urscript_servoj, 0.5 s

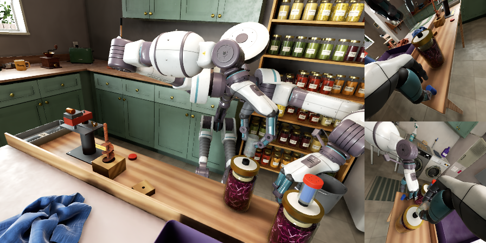R joints -28 136 83 109 97 -59 25, 716 -34 264, 2 2 -100, 72 69 2, 25, tips 22 34 154, 30 80 154, 6 79 154. L joints 123 50 -83 103 103 -59 -22, 744 112 80, 0 -2 -100, -33 95 -2, 36, tips 21 -30 153, 30 -86 155, 6 -86 155. Torso joints 286. Camera 1233 -229 532, -91 -4 -41, -7 100 7
servoj([-0.4806, 2.3752, 1.4488, 1.9089, 1.6891, -1.0316, 0.4333]) # right
rq_move(202) # right
set_thumb([0.022, 0.034, 0.154]) # right
set_index([0.030, 0.080, 0.154]) # right
set_middle([0.006, 0.079, 0.154]) # right
servoj([2.1516, 0.8812, -1.4527, 1.7966, 1.7978, -1.0361, -0.3797]) # left
rq_move(178) # left
set_thumb([0.021, -0.030, 0.153]) # left
set_index([0.030, -0.086, 0.155]) # left
set_middle([0.006, -0.086, 0.155]) # left
set_torso([0.286])

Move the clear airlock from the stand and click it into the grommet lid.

servoj([-0.4858, 2.3661, 1.4390, 1.9233, 1.6769, -1.0202, 0.4388]) # right
rq_move(233) # right
set_thumb([0.022, 0.052, 0.149]) # right
set_index([0.029, 0.072, 0.152]) # right
set_middle([0.006, 0.070, 0.150]) # right
rq_move(177) # left
set_thumb([0.021, -0.029, 0.153]) # left
set_index([0.030, -0.086, 0.154]) # left
set_middle([0.006, -0.086, 0.154]) # left
